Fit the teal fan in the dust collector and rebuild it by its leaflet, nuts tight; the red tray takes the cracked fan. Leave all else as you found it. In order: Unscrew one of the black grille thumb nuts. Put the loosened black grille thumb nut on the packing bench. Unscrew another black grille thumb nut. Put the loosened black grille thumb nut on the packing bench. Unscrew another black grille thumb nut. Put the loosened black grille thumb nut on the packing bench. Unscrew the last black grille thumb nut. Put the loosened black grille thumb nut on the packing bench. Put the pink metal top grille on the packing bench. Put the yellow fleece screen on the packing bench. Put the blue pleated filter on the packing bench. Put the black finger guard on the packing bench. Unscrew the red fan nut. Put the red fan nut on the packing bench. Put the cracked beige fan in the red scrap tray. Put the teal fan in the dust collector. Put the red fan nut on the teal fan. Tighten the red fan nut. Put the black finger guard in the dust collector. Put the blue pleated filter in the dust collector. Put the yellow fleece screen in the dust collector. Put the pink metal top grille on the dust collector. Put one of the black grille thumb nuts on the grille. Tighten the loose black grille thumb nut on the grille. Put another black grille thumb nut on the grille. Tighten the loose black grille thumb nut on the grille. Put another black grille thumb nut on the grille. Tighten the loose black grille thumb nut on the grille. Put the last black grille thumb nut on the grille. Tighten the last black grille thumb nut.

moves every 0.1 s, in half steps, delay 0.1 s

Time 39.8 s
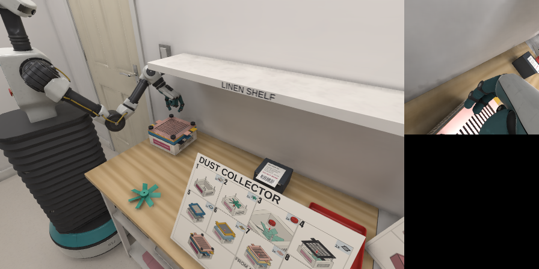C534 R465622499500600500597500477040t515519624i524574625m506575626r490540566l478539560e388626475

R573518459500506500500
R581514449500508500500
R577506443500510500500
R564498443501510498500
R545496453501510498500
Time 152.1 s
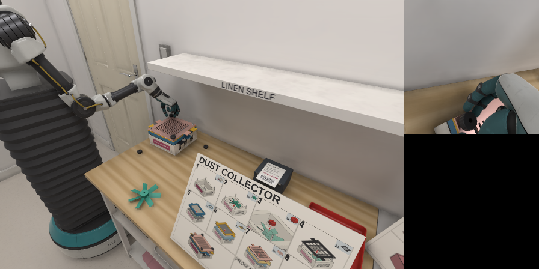C534 R458633503499600501600501496026t515526624i524567625m506568626r490540565l478539558e365597460

R499496502496572499500t500503500i500496500m500499499
R497496501498524499500t499503500i499500500m500499499
R496496499498462499500t500502500i499498500m500497499r500500499
R495496496498414499500t501509497i499495498m500493498r500500498l501500499
R495496496500390500500t502518494i499490497m499488496r500500497l501500497
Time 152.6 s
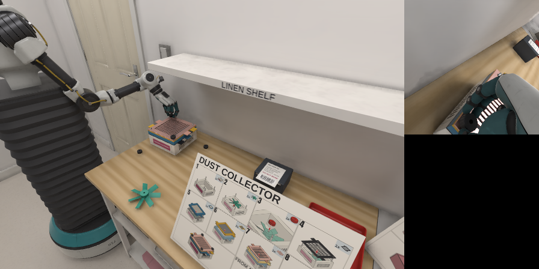C534 R458633504500600500594500466020t515530624i523565626m507567625r490541566l478539559e366595470

R497496497500382500500t501522491i498487495m499488495r500500497
R498496499500384500500t500520492i498488496r500500497
R500494500500386500500t499521492i498487496m500488495r500500497l501501498
R501494498500390500500r500500497l501501498
R501494498502392501500r500500497l500501498
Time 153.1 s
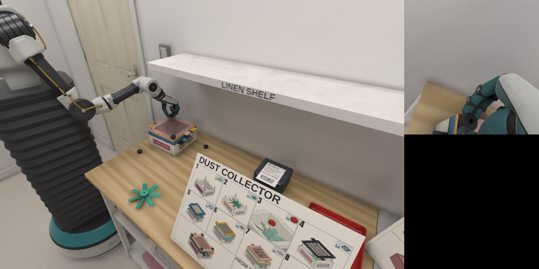C534 R458633503500600499573501568016t517532623i523562625m506564625r490540562l479540555e371596449

R501494498502394501500
R501494498502394501500i498489497r500501497l500500498
R502494501502418501500t499511496i499494498m500494498r500500499l500500499
R502494501502456501500t499500500i500499500m500499500r500500501l500500501
Rt500498500i500502500m500502500
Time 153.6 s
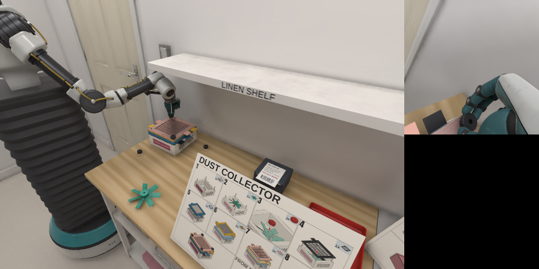C534 R458633503500600500500500600017t517531623i524562625m506564625r490541558l479540553e388586445

R498494499500496500500t500497500i500504500m500505500
Rt499497500i500504500m500505500
hold
Rt499498500i500503500r500500502l501500501
R497496501500508500500t499498500l500500502
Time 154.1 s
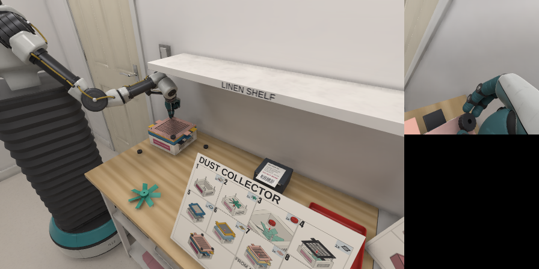C534 R458633503500600500497500600026t517527624i524567625m506569625r490541560l479540554e389585446

R497496501500542500500t499497500i500502500
R496496500500578500500t499498501r500500502l500500502
R494496500500598500500
R493496502501602498500m500501500r500500502l500500502
R495496502499606497500t499500500r500500502
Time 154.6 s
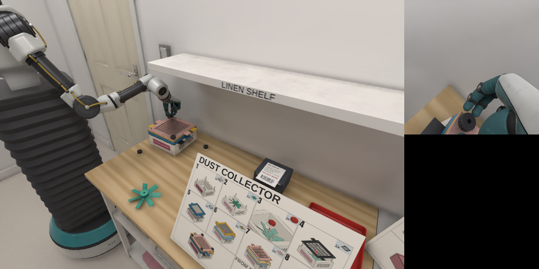C534 R458633503499600500541500591030t516524624i524569625m506569625r490540563l479540557e381591442

R496498505498610499500
R498498506498614499500r500500502l500499501
R499498504498614499500l501499501
R499496504499614497500t500505500i500495500m500495500
R499496504498616499500
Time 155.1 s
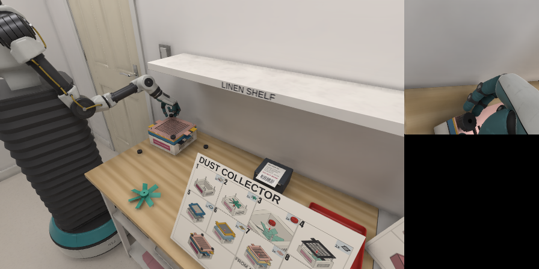C534 R458633503499600501600501508030t515524624i524569625m506570625r490540566l479539559e366598458

R499496504496596499500t500505500i500495500
R499494502496552499500t500504500i500496500m500495500
R497496501498498499500t500504499i499498499m500498499
R496498499500440500500t501512496i499494498m500494497r500500497l500500498
R495498496500402500500t502517494i499493497m499493496
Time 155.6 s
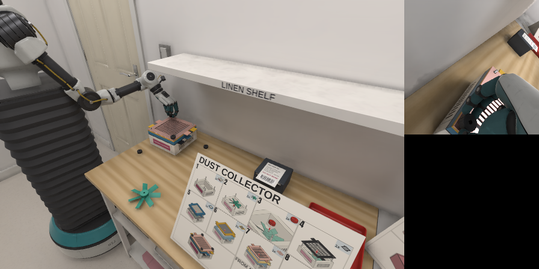C534 R458632504500600500591500459020t515530625i524563625m506565626r490540566l479539559e367594472

R497496497500386500500i499493498m499492497l501500497
R499496497500382500500t500518494i498491497r499500497
R501496498500386500500t500519493i498489497m500491497l501500498
R500496500500390500500t499521492r500500497l500500498
R500494500502390501500t499522492i498488496m500490496r500500497l500500498
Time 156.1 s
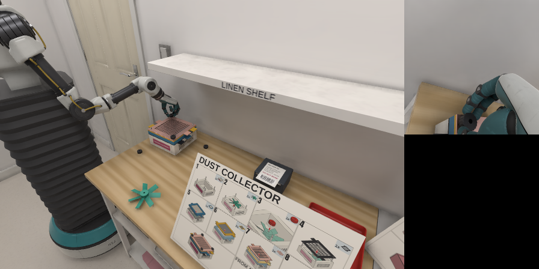C534 R458633503500600499582501558016t517532624i524563625m506564624r490540562l479539556e369597451

R501496498502390501500l500500498
R503496499502394501500r500501497l500501498
R502494501502400501500t500518494i499491497m500492497r500500498l500500498
R502494501502432501500t500507498i500497499m500497499r500500499l501500500
R502494501502472501500t500499500i500501500m500501500r500500502l500500501
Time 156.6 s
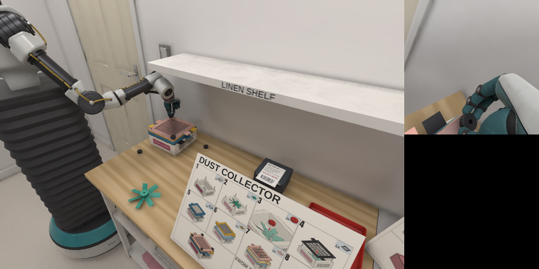C534 R458633503500600500505500600016t516532624i523563625m505563624r490540558l479540553e386587445

R499496502500530500500t499497500i500503500m500503500r500500502l500500502
R497496501500576500500t499496500i500505500m500505500
R496496500500600500500
R495496502501604498500m500502500
R495496502501608498500t499497500r500500502l500500502
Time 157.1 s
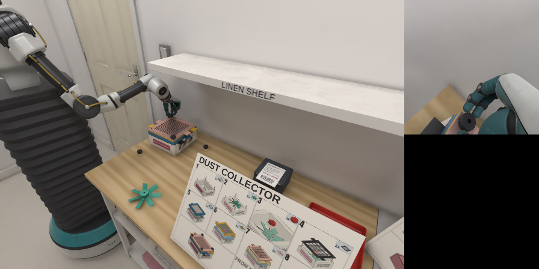C534 R458632503500600500549500587026t516527624i524568625m506568624r490540560l478540554e381591443

R496498505500610500500i500501500m501501500l500499503
R499498504498612499500m501501501l500499504
R499498504498614499500r500500502l501499502
R499496504498616499500t499504501i500497501m500496501r500500504l501500503
R499498504498616499500
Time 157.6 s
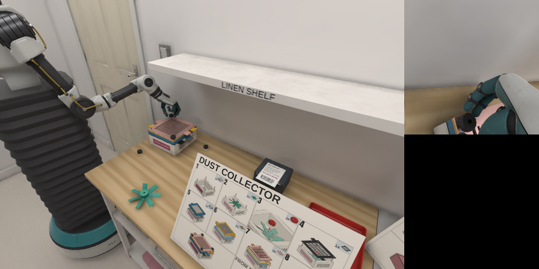C534 R458632503500600501600500508030t515525624i524569625m506569625r490540563l479538558e366598458

R499496504496596499500t500504500i500496500m500495500l500501501
R497496503496554499500t500503499m500499499
R497496501498498499500t501510497i499495498m500495498r500500499l500501499
R496498499499440502500t502517494i499492497m499491496r500500497l500500497
R497496497499400502500t501514496i499493498m500492497l501500497
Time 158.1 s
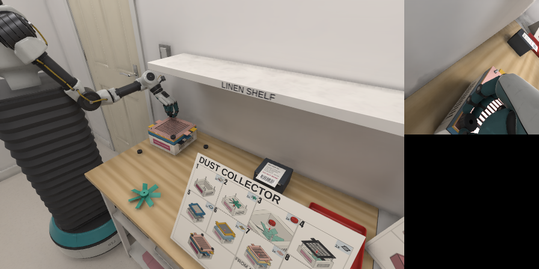C534 R458633504500600500593500464019t515531624i523564625m506566625r490540565l479539559e367594472

R497494497500386500500t500514496m500492497r500500497
R499494497501384498500t499516495i499493498m500491497r500500497l501501498
R499496497501384498500t499518494i499492498m500490497l500500498
R501496498500386500500t499522492i499490497m499489496r500500497l500500498
R501496498502390501500r499500497l500500498
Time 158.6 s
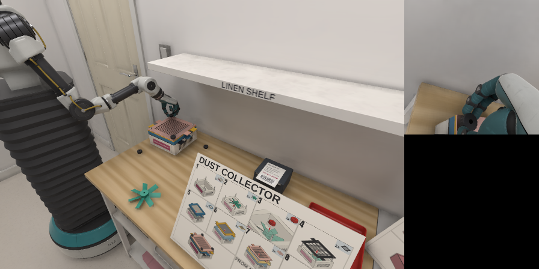C534 R458633503500600499581500558016t517532624i524563624m506564625r491540561l479540555e369597451

R503496499502392501500t499523491m499488495l500501498
R503496499502396501500r500501498l500501498
R503494499502400501500t498518494i498493498m500491497r500501499
R504494501502432501500t499507498i499497499m500496499l500499500
R502494501502472501500t500499500i500501500m500501500r500499501l500499501
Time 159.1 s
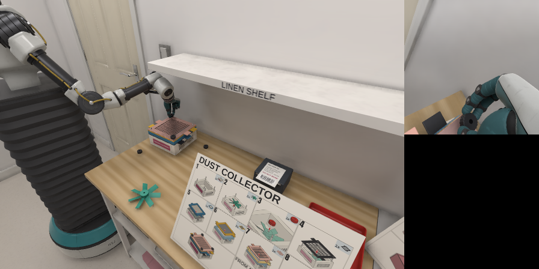C534 R458633503500600500505500600016t518532624i524562625m505564625r490541558l479541552e386587444

R501496503500530500500t499497500i501503500m500503500
R499496502500576500500t499496500i500504500m500506500
R496496500500600500500i500503500m500504500
R495496502500604500500t499498500
R495496502499608497500t499498500i500501500r500500502l501500502
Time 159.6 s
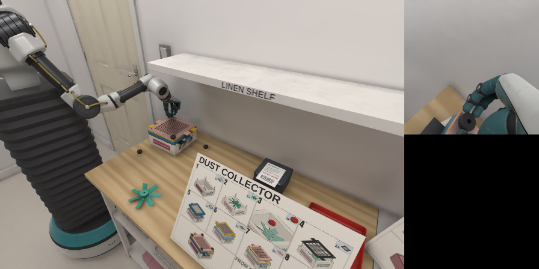C534 R458632503499600500549500587025t518528624i524567625m505569625r490540559l478540553e381591443

R496496505499610497500t498497500i500502500
R496498505498612499500m501501500r500501504l500500502
R499498504498614499500t498498500r500500504l500500502
R499498504498616499500t499504500i499497500m501495500r500500505l500500504
R499498504498616499500t499504500m500495500
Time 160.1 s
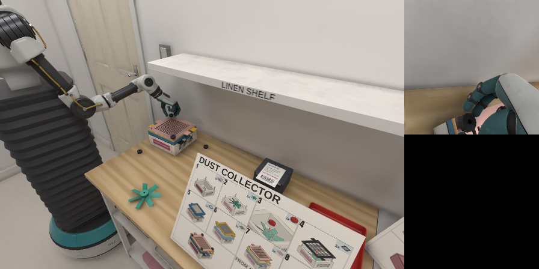C534 R458632503499600501598500518029t516525624i524569625m506570625r490540562l478539556e366598458

R499496504498596499500m500495500
R497496503496554499500t500503501i500497501m500496500
R496498500498498499500t500503501i500497501m500500499
R496498499499440502500t500503500i500497500m500500499
R497498497499400502500t500506498m500495498
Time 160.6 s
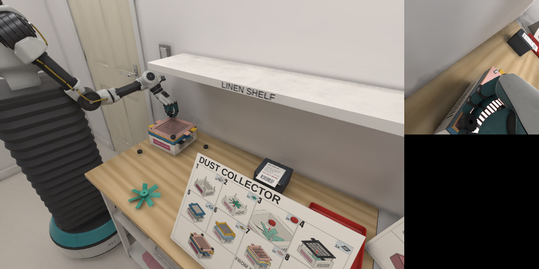C534 R458633504500600500591500459021t515529625i524564626m506566626r490540566l479539559e367594472

R497496497500386500500t501512496i499496498m500492498r500500497l500500498
R497496497501384498500t501518493i499492497m499489497
R499496497501386498500t500521492i499490496m499488496l501500497
R501494498500388500500t499521492r500500497
R501494498502392501500t498521492l501501498
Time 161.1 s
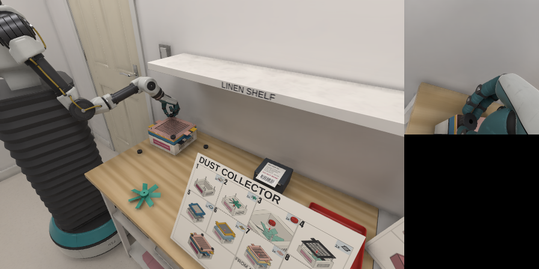C534 R458633503500600499581500558016t518532624i524563624m506564625r490540563l479540557e369597451

R503494499502392501500r500500497l500500498
R503494499502394501500t497521492r500500497l500500498
R502494501502400501500t497517494i499493498m500491496l500500498
R502494501502430501500t499507498i499497499m500497499r500500501l500501500
Rt500499500i500501500m500501500l500500501
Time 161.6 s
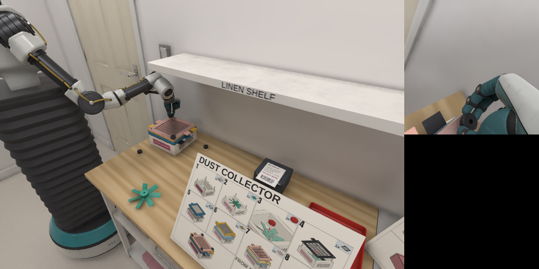C534 R458633503501600500505500600016t518532624i524562624m506563625r491540559l479540554e386587444

R502494501499492502500t500497500i500503500m500503500
Rt499496500i500505500m500505500
R499494502500500500500
hold
Rt499498500i500499500r500500501l501500501
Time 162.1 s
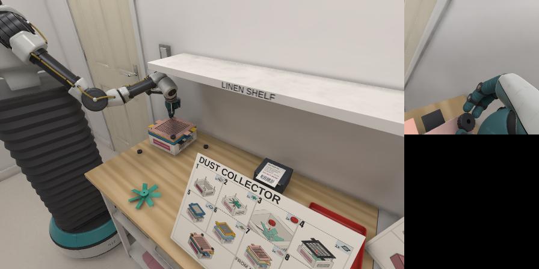C534 R459632503500600500498500600026t518527624i524568624m506568625r491540561l479540555e390585447

R496496499500518500500i500500501m500501500r500500502l500500502
R494496498500558500500t498497500i500501500r500501503l500499502
R492498497500590500500t498498500i500502500r499501503l500499502
R491496501500604500500t498498500i500502500r500500502l500499502
R493496502500606500500r500500502
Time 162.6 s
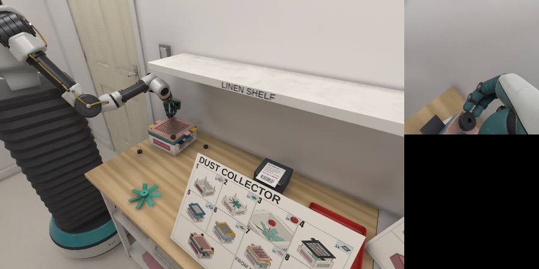C534 R458633503499600500541500591029t516525624i524569625m506569625r490540564l479539557e382590442

R496496505499608497500l500500502
R499498504499610497500
R499498504498614499500
R499498504498616499500t499504500i500496500m501496500
R498496506498616499500
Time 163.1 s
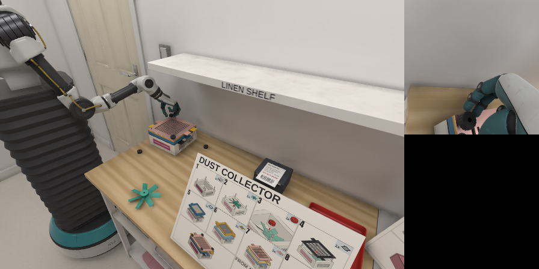C534 R458632503499600501598501518031t516524624i524570625m506569625r491540566l478539560e367598455

R499496504496610499500m500496500
R497496503496576499500t500503500i500496500
R497496501498528499500t500503500i500496500m500501500
R496496499500468500500t500503500m500501500
R497496497499418502500t500501500i499499500m500498500
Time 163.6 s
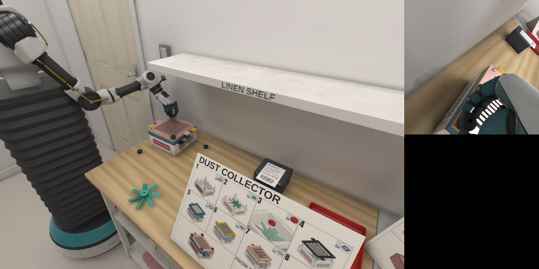C534 R458632504500600501591500458021t515529624i524564625m506567625r491540566l478539560e367594472

R495498496498390499500t501508498i499496499m500494499r500500499l501500499
R496496499500382500500t502517494i498491497m500490496r500500497l501500497
R498496499500382500500t502523492i498487496m499489495
R498496499502386501500t501520492m499489495r500500497
R497496501502390501500t501521492i498486496m499488496r499500497l501500497
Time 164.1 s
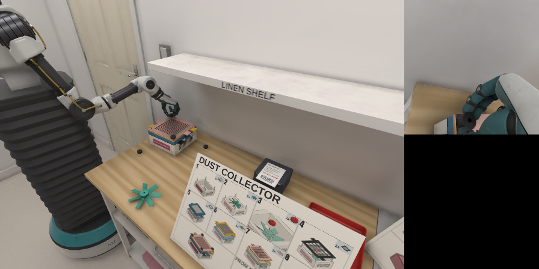C534 R458633503499600499591501541017t516532623i524565625m506564625r491540563l479539557e368597453

R498496499502390501500
R500496500502392501500r500500497
R500496500502396501500t502522492r500501497l500500498
R499496502502412501500t501512497i499493498m500494498r500500499l500500499
R497496501502450501500t500501500i500499500m500499500r500500501l500500501
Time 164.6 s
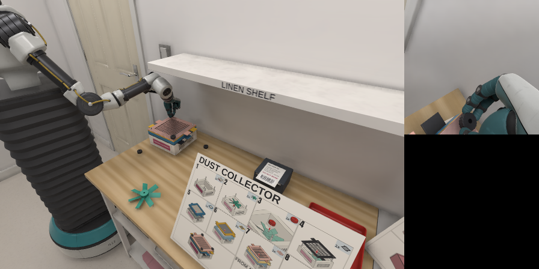C534 R458632503500600499512501599016t515532623i524563625m505563625r490540559l479539554e385588444

R497496501502502501500t501498500i500502500m500502500
R496496499500556500500t501497500i500505500m500504500
R494496498500590500500t501497500i500505500m500505500
R493496502500604500500t500497500i500504500
R496496505500606500500t500497500r500500502l500500501
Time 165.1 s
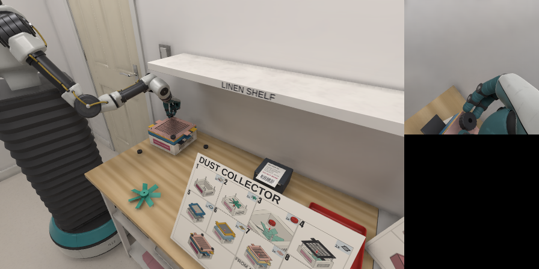C534 R458633503500600500532501595024t515528624i524568625m505567625r490540560l479539555e382590442

R498498506501610498500t500497500m501501500l500500503
R499496504499612497500m501501500
R497496503498614499500r500500502l500500503
R499496504498616499500t500504501i500495500m500495500r500500504l500500502
R499496504496616499500i500494500m500495500l500500502
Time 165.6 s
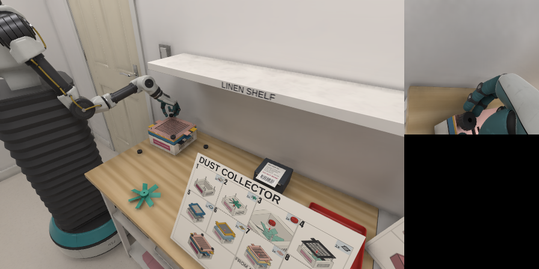C534 R457632503499600501598501518030t515525624i524570626m506570625r490540563l479539558e367598455

R498496506496610499500t500504500i500494500m500495500
R498496506496574499500i500498499m500499499
R497496503498530499500t501508497i499495498m500496498r500500499l500500499
R496496499500466500500t501517494i499492497m500492496r500500497l501500497
R497494497500416500500t502524491i498488496m500488495
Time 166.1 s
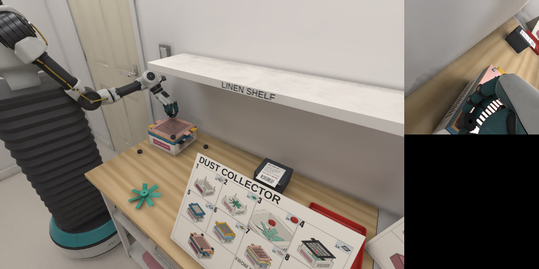C534 R458632504500600500591501458019t515531624i524564625m506565625r490540566l478539559e367594472

R497494497500388500500t502521492r500500497l501501497
R499494497500382500500t502520493r500500497l501501497
R498494499501382498500
R498494499501388498500r500500497l500500498
R500492500502390501500r499500497l500500498
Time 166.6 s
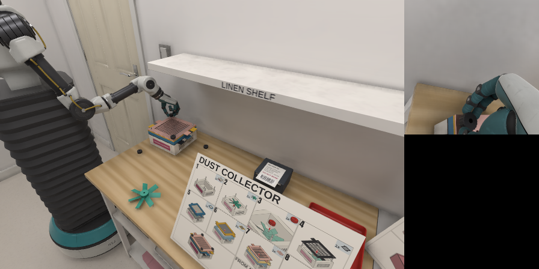C534 R458632503500600499586500551017t515532623i524564625m507565624r491540561l479540555e368597453

R500492500502392501500
R500490500502414501500r500501498l500501498
R498492499502454501500
R499494502502484501500
R497496501r499501499l500501499
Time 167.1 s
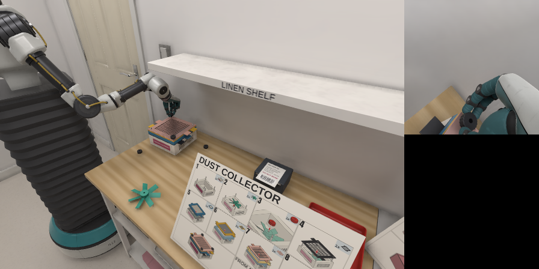C534 R458631503500600499536501593017t515532623i524564625m507565624r490541558l479541552e382590442

hold
hold
Rr500501499
R498492499
R496476492
R494460481
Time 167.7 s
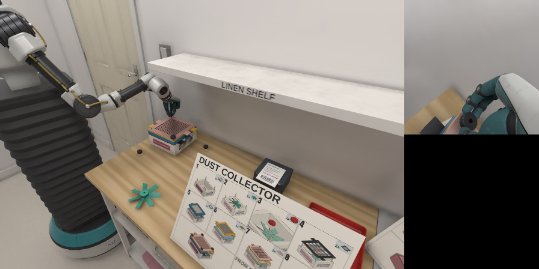C534 R458631503500600500535500594016t515532623i524563625m507565624r490542557l478542551e382590442

R490464458500502500500
R487480442500504500500
R486492435500506500500
R489492438
R492494440500504500500
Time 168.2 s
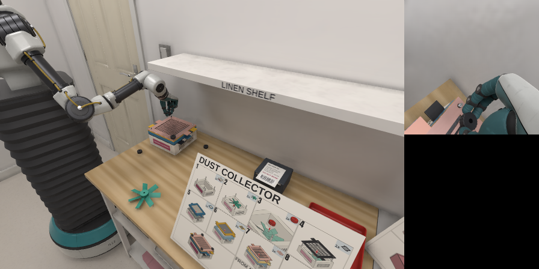C534 R456625492500600500537500593016t515532623i524563625m507565624r490542556l478542551e382587427

R493494444500504500500
R495494445499504502500
R496494447500504500500
R498494448500504500500
R498496448500504500500
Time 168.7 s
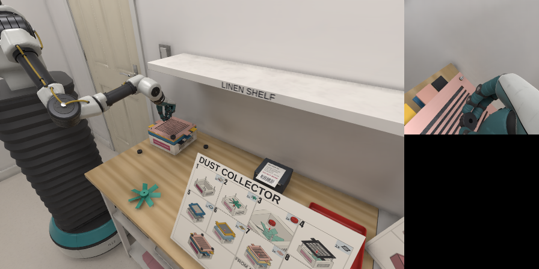C534 R455624478500600500540500592016t515532623i524563625m507565624r490542556l478542551e382577407

R501496439500506500500
R506498427500508500500
R512500411500508500500
R517504396502510501500
R529514387500514500500
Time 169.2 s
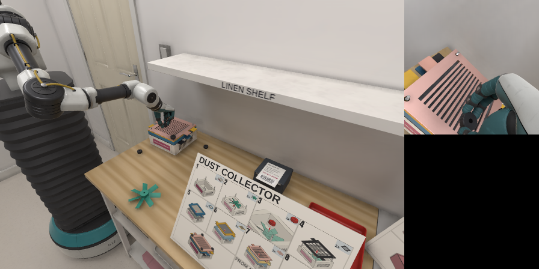C534 R456625459500600500545500589016t515532623i524563625m507565624r490542556l478542551e385556390

R542524387500518500500
R547540407500520500500
R544556427500518500500
R532576461500518500500
R519590490498518499500
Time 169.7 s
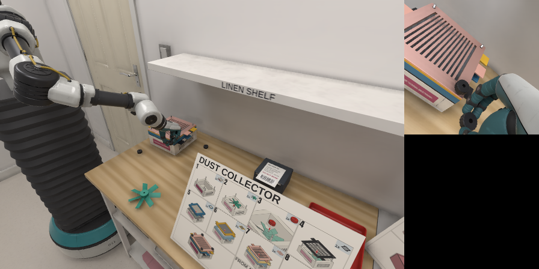C534 R467634433500600501558499581016t515532623i524563625m507565624r490542556l478542551e387549388

R506586513497514501500
R498574518
R497554514
R497540508
R499522504
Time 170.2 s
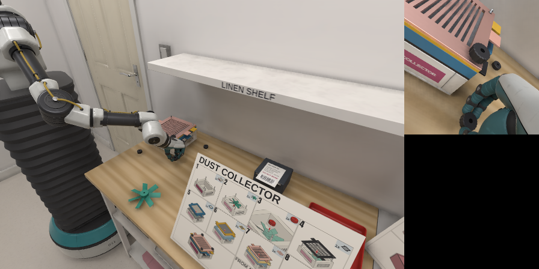C534 R469654433499600500565500576016t515532623i524563625m507565624r490542556l478542551e383572402

Rt503519494m499489496r500501499
Rt501509497i499495498m499495498
R497494501501502498500t500499500i500501500m501500500r500499500
Rt500498500i500503500m501503500r500499500
hold
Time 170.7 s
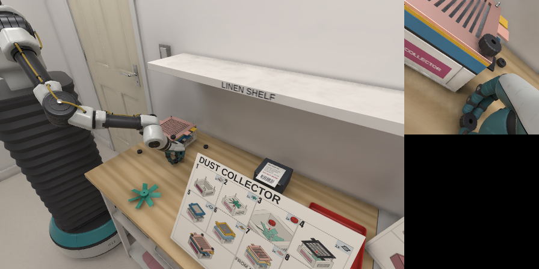C534 R469657433500600500566500575018t515531623i524564625m506565625r490543556l478542551e383574405

hold
Rt500499500
Rt500498500i500502500m500502500
hold
Rt500496500r500499502l500499501
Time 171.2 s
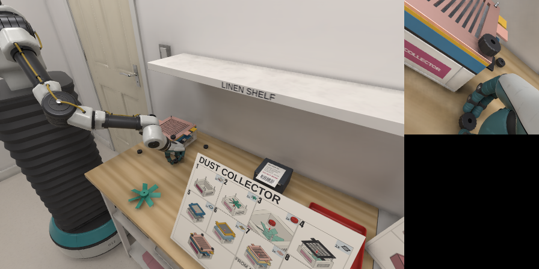C534 R469657433500600501566500575023t515529623i524567625m507568625r490542556l478542551e383574404

Rt500496501i500502501r500499506l500499503
Rt500494501i500504501m499503501l500499503
Rl501498506
Rr500500502l501499504
Rt500498500r500500502l500500503
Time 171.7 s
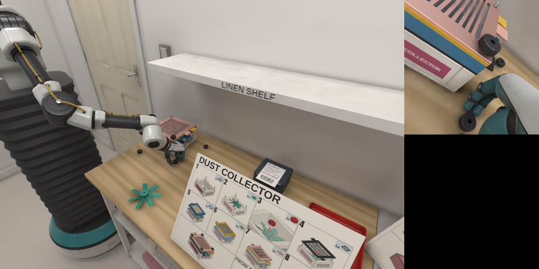C534 R469657433500600501566500575033t515523624i524571626m506571625r490541562l478540555e383574404

Rm500501500r500500502l500500502
Rr500500502
Rr500500502
hold
Rr500500501l500500501
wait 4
R499496504
hold
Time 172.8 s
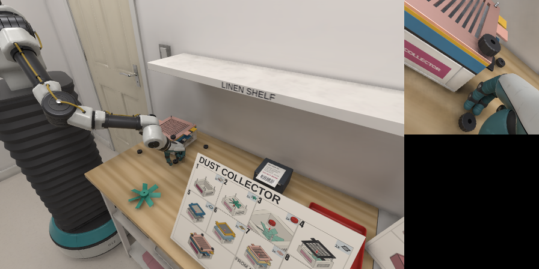C534 R469657433500600501566500575036t515521624i524572626m506573626r490541566l478539560e383574404

hold
R499492502t500499500i500501500
R499468502i500502500m500501500
R498442499498502499500
R494432500498516499500t500499500
R490436503500530500500
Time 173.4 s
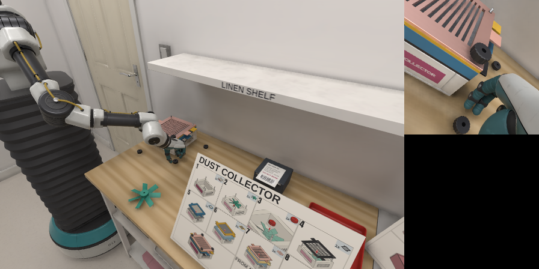C534 R470652433500600500566500575038t515521624i524573626m506573626r490541566l478539560e382571400

R489442507500538500500
R491448507500542500500
R491452507502544501500
R492456510502546501500
R493458512500550500500
